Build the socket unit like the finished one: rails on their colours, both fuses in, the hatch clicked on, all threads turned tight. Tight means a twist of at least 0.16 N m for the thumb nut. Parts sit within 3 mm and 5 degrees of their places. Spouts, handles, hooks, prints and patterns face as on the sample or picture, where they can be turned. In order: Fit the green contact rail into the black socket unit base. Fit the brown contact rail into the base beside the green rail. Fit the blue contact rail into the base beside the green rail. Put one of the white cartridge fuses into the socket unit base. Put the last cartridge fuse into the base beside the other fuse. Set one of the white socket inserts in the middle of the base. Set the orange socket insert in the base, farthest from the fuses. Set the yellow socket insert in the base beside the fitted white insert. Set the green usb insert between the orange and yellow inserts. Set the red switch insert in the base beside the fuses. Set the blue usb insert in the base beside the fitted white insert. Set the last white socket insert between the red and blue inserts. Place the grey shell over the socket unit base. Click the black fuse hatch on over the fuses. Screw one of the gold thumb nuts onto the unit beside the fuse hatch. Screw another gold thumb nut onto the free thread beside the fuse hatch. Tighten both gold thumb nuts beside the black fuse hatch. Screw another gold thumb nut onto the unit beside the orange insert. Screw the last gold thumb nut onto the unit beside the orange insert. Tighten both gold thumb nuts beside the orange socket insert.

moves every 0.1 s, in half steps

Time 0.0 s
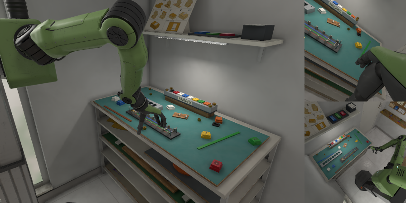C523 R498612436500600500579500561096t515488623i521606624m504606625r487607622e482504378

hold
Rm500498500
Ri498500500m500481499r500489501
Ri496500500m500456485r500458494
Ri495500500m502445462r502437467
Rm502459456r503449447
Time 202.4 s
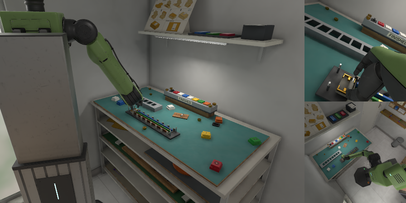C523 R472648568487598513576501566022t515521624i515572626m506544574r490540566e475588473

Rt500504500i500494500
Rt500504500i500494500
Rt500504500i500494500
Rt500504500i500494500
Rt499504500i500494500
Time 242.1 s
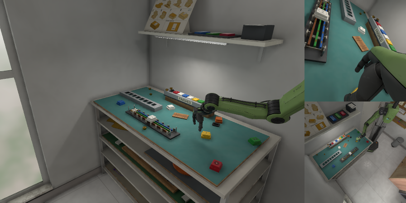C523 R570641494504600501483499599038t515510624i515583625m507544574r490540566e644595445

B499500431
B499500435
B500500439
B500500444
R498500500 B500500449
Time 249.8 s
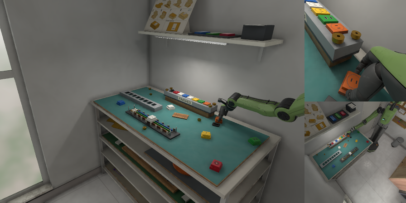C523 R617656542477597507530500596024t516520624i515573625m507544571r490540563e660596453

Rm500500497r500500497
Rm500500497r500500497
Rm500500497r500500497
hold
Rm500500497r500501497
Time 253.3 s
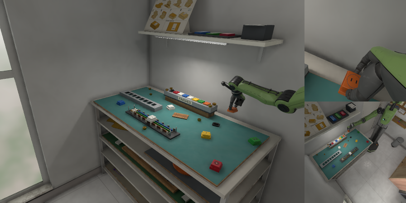C523 R633636541487599506580507559024t516520624i516573626m507545563r490543556e661589461

R496498499 B506500557
B507500564
B508501570
B508501574
R498500498 B508501577
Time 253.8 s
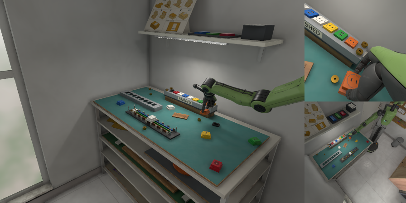C523 R588636533485599503565508575024t516520624i516573626m507545563r490543556e629589461

B508501577
B509501577
B508501574
B508501570
B507501564
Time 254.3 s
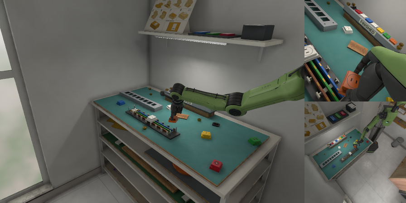C523 R529636505486599498538508592024t516520624i516573626m507545563r490543556e595589451

R502498500 B506500556
B505500547
B504500539
R500500502 B503500529
B502500518
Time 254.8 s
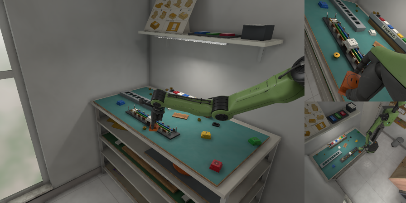C523 R502636482486599496522507597024t516520624i516573626m507545563r490543556e576589440

R502500502
hold
hold
hold
hold
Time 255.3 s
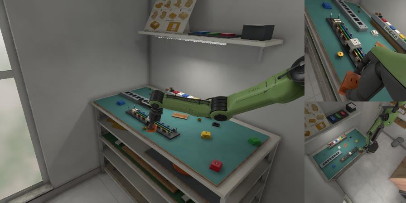C523 R501636481486599496521507597024t516520624i516573626m507545563r490543556e575589440

hold
R500504500
R502512500e500512500
R502516500e500520500
R500512500e500514500
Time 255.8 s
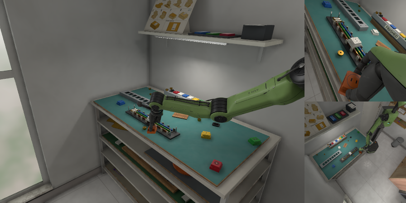C523 R501638481486599496521507597024t516520624i516573626m507545563r490543556e575592440

Re498504500
R500498500
Rt502524494
hold
hold
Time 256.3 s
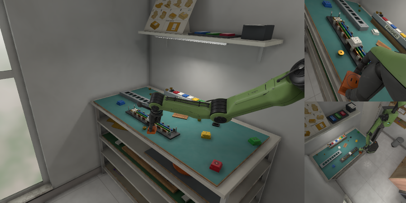C523 R501638481486599496521507597024t516520624i516573626m507545563r490543556e575592440

R507498507500506500500
R520494519502516498500
R532492531502524498500
R542494539504530497500
R547496544506534497500
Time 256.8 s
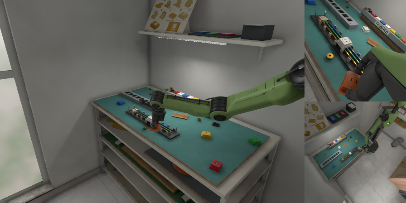C523 R507637487487599500537505593024t516520624i516573626m507545563r490543556e576590442

R548498542506536497500
R546500540506536501500
R544502539509536502500
R543506535511534504500
R543508533513532506500
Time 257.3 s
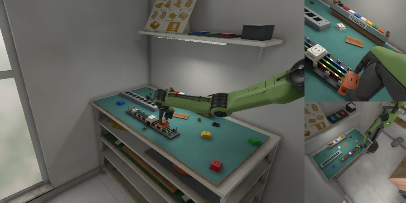C523 R519638499487599511566500575024t516520624i516573626m507545563r490543556e578588446

R535512526513524506500
R526518522511518504500
R517514513507510503500e509506502
hold
R502498500
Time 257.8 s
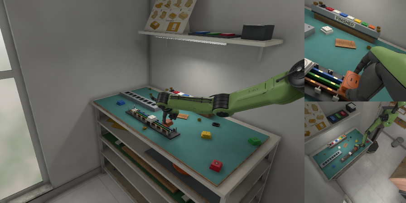C523 R525641504485597520576498565024t516520624i516573626m507545563r490543556e581589448

hold
hold
R500502498
R502502498
R503506495
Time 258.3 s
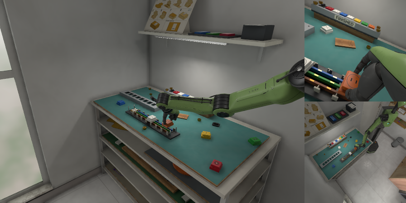C523 R526641504486597520576498565024t516520624i516573626m507545563r490543556e581589448

R502508498
R500510500
R500510500
R500512500500500502500
R500512500
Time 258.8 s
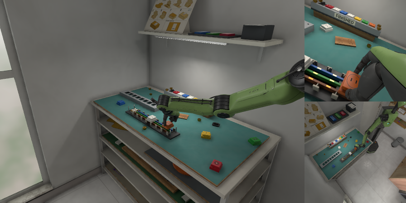C523 R526644504485597520576498565024t516520624i516573626m507545563r490543556e581590447

R500510498
R500510498498500500500
R500512500
R500510500
R500510500500500502500
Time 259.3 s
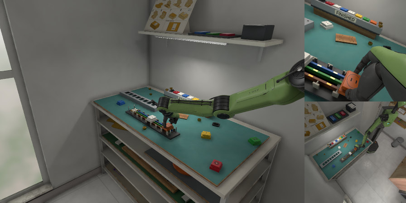C523 R526647504485597519576499565024t516520624i516573626m507545563r490543556e581590446

R500510500
R500508498
R500504498
hold
hold
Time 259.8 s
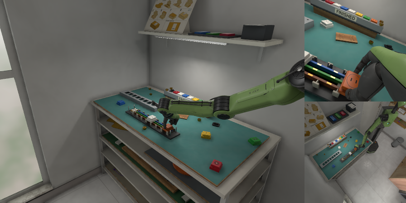C523 R526649504484597519576500565024t516520624i516573626m507545563r490543556e581591446

Rt500519496i502479494
Rt500507499i500492499
Rt500499500i500501500
Rt500498500i500502500
R500500498t500497500i500503500
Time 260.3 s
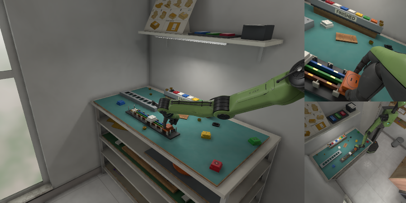C523 R526649504484597519576500565027t516519624i516575626m507545563r490543556e581591446

Rt500496500i500504500
Rt500493500i500508500m500499505r500498504
Rt499494500i499506500m500500506r500497506
Rm500500506r500498508
Rt499499500m500500506
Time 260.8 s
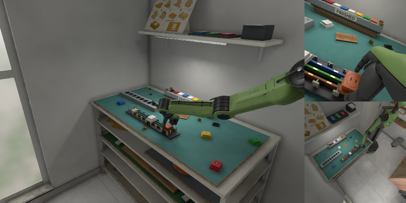C523 R526649504484597519576500565037t516511624i515583626m507544569r490540561e581591446

Rr500500504
Rm500499504
Ri500499500
Rr500500501
hold
R500498500t500499500i500501499
R500486500
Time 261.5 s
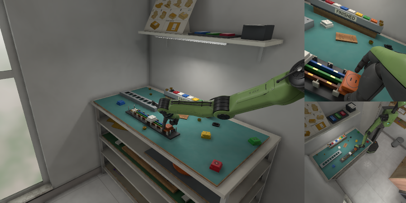C523 R526649504484597519576500565037t515511624i515582626m507543574r490540566e581591446

R500472500502500498500i500501500
R500466498502500498500
R500468498502502498500
R500478500
R500492500
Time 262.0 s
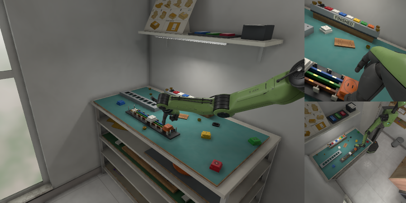C523 R526641504486597521576497564038t515511624i515583626m507543574r490540566e581589448

hold
hold
B500500502
B500500508
B500500518
B500500529
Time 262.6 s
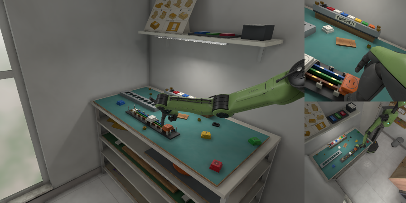C523 R522641501485597520575497566038t515511624i515583626m507543574r490540566e579589446

B500500538
R499498496 B500500546
R499498496500498500500 B500500554
B500500562
R500500498 B500500568
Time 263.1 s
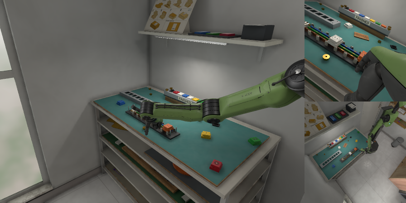C523 R500641479482597518563497578038t515511624i515583626m507543574r490540566e563590432

B500500572
B500500575
B500500578
R500498498 B500500580
B500500580
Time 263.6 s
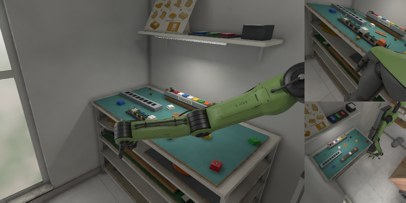C523 R470641433478597512538497592038t515511624i515583626m507543574r490540566e543590406

B500500579
B500500576
B500500572
B500500567
R500500502 B500500561
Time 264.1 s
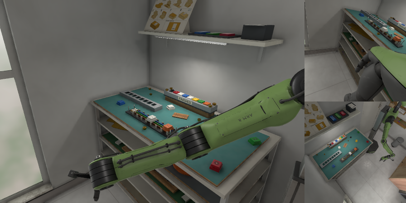C523 R453641375475597504508497600038t515511624i515583626m507543574r490540566e532590375

B500500554
B500500545
B500500537
R500500502 B500500528
B500500518
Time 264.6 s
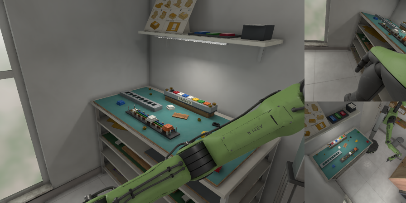C523 R452641344475597501491497600038t515511624i515583626m507543574r490540566e530590356

R498500502 B500500508
B501500499
B503500493
B506500487
B510500482
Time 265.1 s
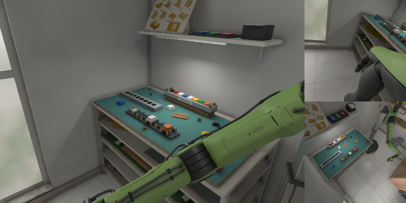C523 R451641344475597501492497600038t515511624i515583626m507543574r490540566e529590356

B513500476
R500500500500502500500 B515500471
R500500502 B518500467
B521499462
B523499457
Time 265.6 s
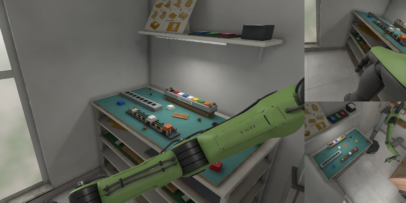C523 R447641358475597504504497600038t515511624i515583626m507543574r490540566e525589361

B526499452
R500500502 B529499449
B531499443
B532498440
B535498435
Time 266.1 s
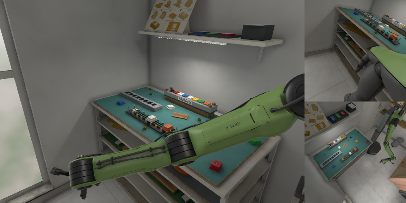C523 R444641385476597509524497597038t515511624i515583626m507543574r490540566e521589372

R500500502 B537498433
B538498430
B540497426
B542497424
R500500502 B543497422
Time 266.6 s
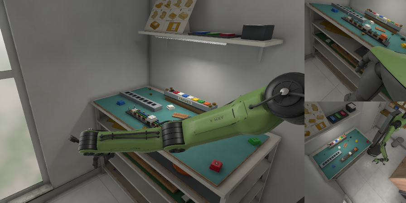C523 R448641421480597515550497587038t515511624i515583626m507543574r490540566e519589387

B544497420
B545496418
B546496417
B546496417
B546496417
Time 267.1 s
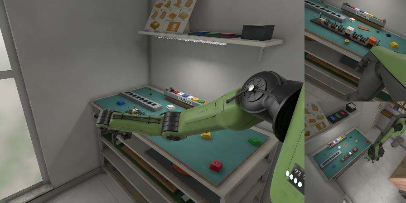C523 R464641459485597520574497567038t515511624i515583626m507543574r490540566e521589405

B546496416
B546496417
B546496417
B546496417
B545496418
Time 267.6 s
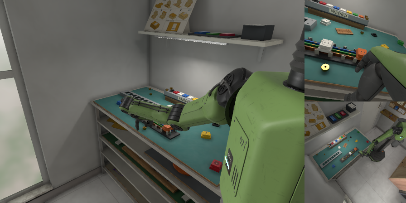C523 R493641491493597524592497539038t515511624i515583626m507543574r490540566e530589421

R502500500 B545496420
B544496422
B542496425
B540496427
B540496429
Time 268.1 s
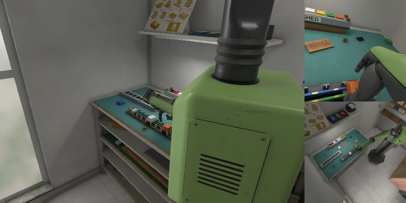C523 R528641510500597525599497510038t515511624i515583626m507543574r490540566e542589433

B538497433
B536497437
B534497439
B532497443
B530497449
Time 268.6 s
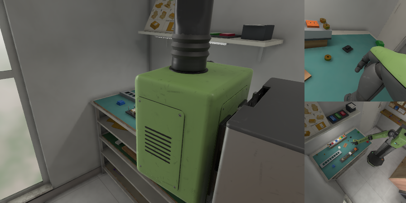C523 R560641518507597524599497485038t515511624i515583626m507543574r490540566e554589440

B527498454
R498498498 B525498459
R498498498 B522498463
B519498469
B517499474
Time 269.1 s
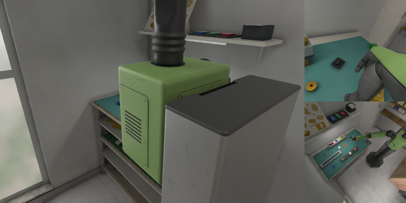C523 R583641519511597523595497468038t515511624i515583626m507543574r490540566e563589443

B514499477
R498500500 B511499481
B508499485
R498498498 B506499490
B503499494
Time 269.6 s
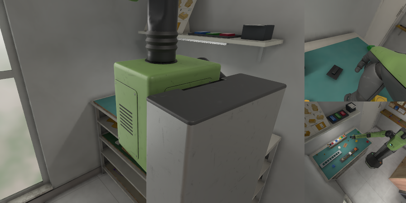C523 R591641519512597522592497462038t515511624i515583626m507543574r490540566e566589444

hold
hold
hold
hold
R500500500
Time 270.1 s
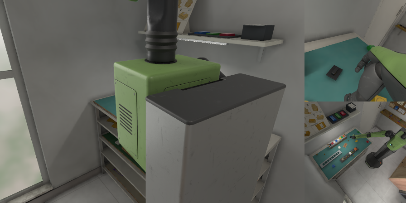C523 R591641519512597522592497462038t515511624i515583626m507543574r490540566e566589444

hold
hold
hold
hold
R499500496 B500500500
R495500483499500494500
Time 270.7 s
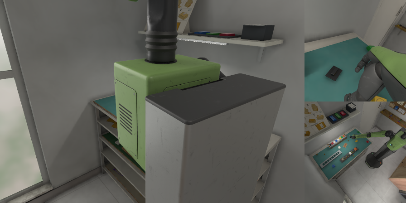C523 R591641518512597522592497461038t515511624i515583626m507543574r490540566e567590443

R488500468500498490500
R480506449502494487500
R474512436505490485500
R472516436516486487500
R475516442525486491500
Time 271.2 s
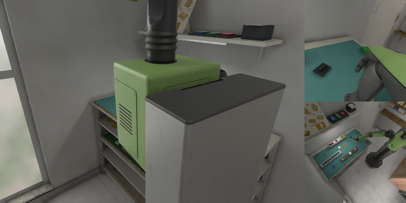C523 R586643505522593529594488468038t515511624i515583626m507543574r490540566e577597430

R479516451528490499500
R483518460529494505500
R486520468524498508500
R489520476516498507500
R494514487507498505500
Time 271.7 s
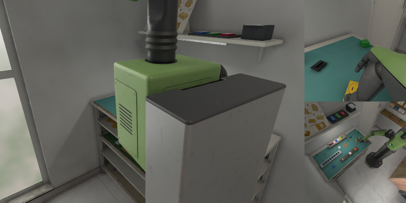C523 R582648495517584551596498471038t515511624i515583626m507543574r490540566e587598416

R497506496502500502500
hold
hold
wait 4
R498500500
hold
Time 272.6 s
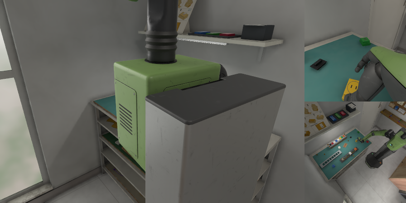C523 R582648495517584552596499471038t515511624i515583626m507543574r490540566e587599415

hold
R500514500496500501500
R502530500492502503500
R502534502492502503500
R500528502494500503500
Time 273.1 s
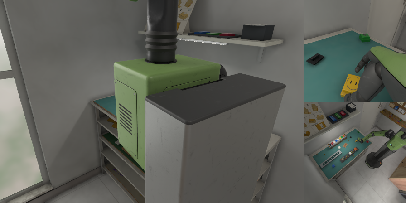C523 R582654495515586548596499471038t515511624i515583626m507543574r490540566e584601416

R500518500
R500506498498500500500
hold
hold
Rt500504500i500496500
Rt500505500
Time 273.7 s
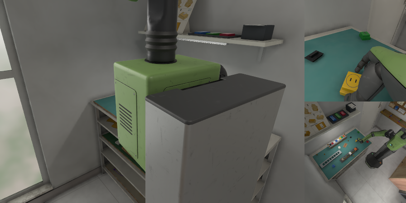C523 R582656494515587547596500471035t515512624i515581626m507543574r490540566e583602416

Rt500505500i500496500
Rt500504500i500495500
Rt500504500i500495500
Ri500494500
Rt500504500i500494500
Rt500504500i500499500
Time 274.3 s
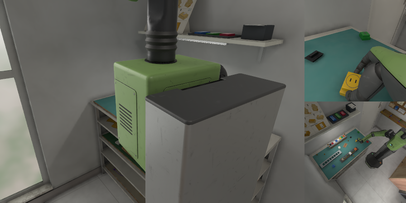C523 R582656494515587547596500471026t515518625i515574626m507543574r490540566e583602416

Ri501494499
Rt501513498i502485497m500500498r500500498
Rt502521495i503476494m500500497r500500497
Rt502524494i503476493m500500497
Rt501517497i502483496m500500497r500500497
Rt500509498i501489497m500500497r500500497
Rm500500497
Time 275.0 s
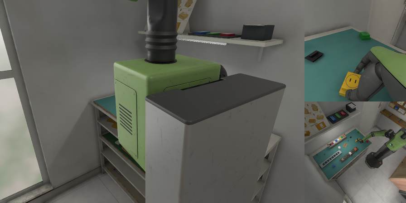C523 R582656494515587547596500471024t516519624i515573626m507543570r490540562e583602416

Rt500510498i501489498m500500497r500500497
Rm500500497
R500494500m500500497r500501497
R498474502501500496500
R495456505501496494500m500501498r500501498
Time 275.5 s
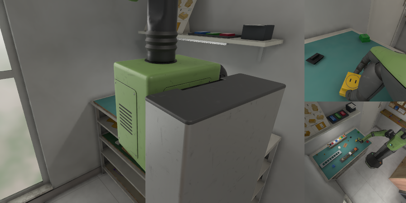C523 R582652495516587547596498471025t515519624i515572625m507543565r490541557e584601416

R491454516493486493500
R488464525484478493500
R484468533480474493500m500501499r500501499
R480468536485472495500
R479468538500474498500
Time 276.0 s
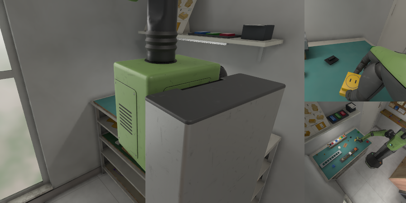C523 R577643503512591540599490493025t515519624i515572625m507545563r490542556e584598421

R478470537515478503500
R481478532518482507500
R486488523513488506500
R492496512
R497498505502498502500
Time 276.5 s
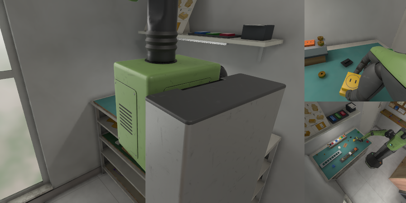C523 R573638509503587550600494504025t515519624i515572625m507545563r490542556e586596422

R498500500
hold
B500500501
B497500509
B493500525
